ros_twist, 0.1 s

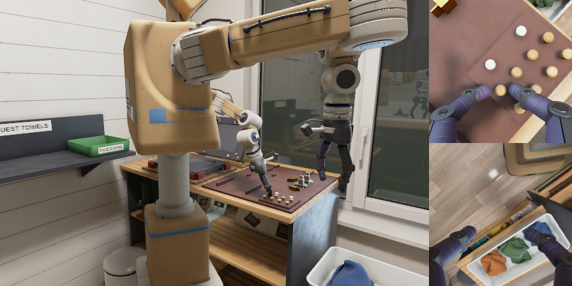R 323 -332 1091, 0 0 -100, 17 99 0, 61, tips 0 -39 146, 0 38 147. L 405 96 901, 36 -10 -93, -26 -96 0, 22, tips 0 19 146, 0 -19 147. Base. Camera -159 -851 1310, 33 93 -19, 94 -33 0

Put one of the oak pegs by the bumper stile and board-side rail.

right_twist: {linear: {x: 0.000, y: 0.000, z: 0.000}, angular: {x: 0.00, y: 0.00, z: 0.00}}
right_gripper: {position: 0.061}
right_thumb: {thumb_x: 0.000, thumb_y: 0.000, thumb_z: 0.000}
right_index: {index_x: 0.000, index_y: 0.000, index_z: 0.000}
left_twist: {linear: {x: 0.001, y: -0.004, z: -0.021}, angular: {x: 0.00, y: 0.00, z: 0.00}}
left_gripper: {position: 0.015}
left_thumb: {thumb_x: 0.000, thumb_y: -0.045, thumb_z: -0.001}
left_index: {index_x: 0.000, index_y: 0.053, index_z: -0.001}
cmd_vel: {linear: {x: 0.000, y: 0.000}, angular: {z: 0.00}}
